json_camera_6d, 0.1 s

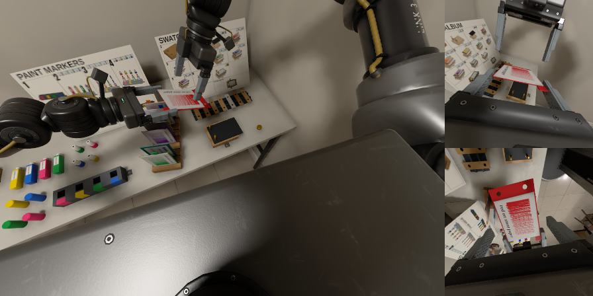R -104 -192 441, -39 61 69, 55 75 -36, 110. L -171 -142 444, 79 -35 51, 56 75 -35, 99. Base. Head -18 65. Camera 1429, 0 -43 -90
{"right": {"position": [-0.104, -0.192, 0.441], "rotation": [0.738, -0.242, 0.630, 0.551, 0.755, -0.356], "gripper": 0.110}, "left": {"position": [-0.171, -0.142, 0.444], "rotation": [0.258, -0.561, -0.787, 0.557, 0.752, -0.354], "gripper": 0.099}, "base": [0.000, 0.000, 0.000], "head": [-0.310, 1.129]}

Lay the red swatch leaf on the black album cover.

{"right": {"position": [-0.105, -0.190, 0.446], "rotation": [0.738, -0.242, 0.630, 0.551, 0.755, -0.356], "gripper": 0.110}, "left": {"position": [-0.171, -0.143, 0.444], "rotation": [0.258, -0.560, -0.787, 0.556, 0.753, -0.353], "gripper": 0.093}, "base": [0.000, 0.000, 0.000], "head": [-0.310, 1.129]}
